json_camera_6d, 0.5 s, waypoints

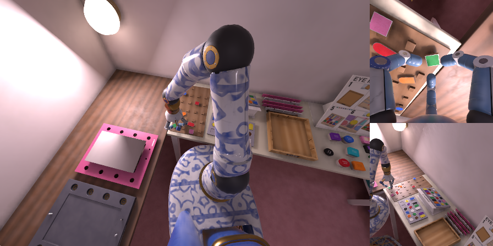R -55 8 783, 1 49 87, -97 -20 12, 36, tips 0 -26 132, 23 13 132, -23 13 132. Base. Camera 720, 0 -49 -87
{"arm": {"position": [-0.055, 0.008, 0.783], "rotation": [-0.228, 0.852, -0.471, -0.974, -0.196, 0.117], "gripper": 0.036, "thumb": [0.000, -0.026, 0.132], "index": [0.023, 0.013, 0.132], "middle": [-0.023, 0.013, 0.132]}, "base": [0.000, 0.000, 0.000]}

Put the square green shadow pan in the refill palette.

{"arm": {"position": [-0.056, 0.018, 0.800], "rotation": [-0.238, 0.850, -0.469, -0.971, -0.206, 0.120], "gripper": 0.036, "thumb": [0.000, -0.025, 0.132], "index": [0.023, 0.013, 0.132], "middle": [-0.023, 0.012, 0.132]}, "base": [0.000, 0.000, 0.000]}
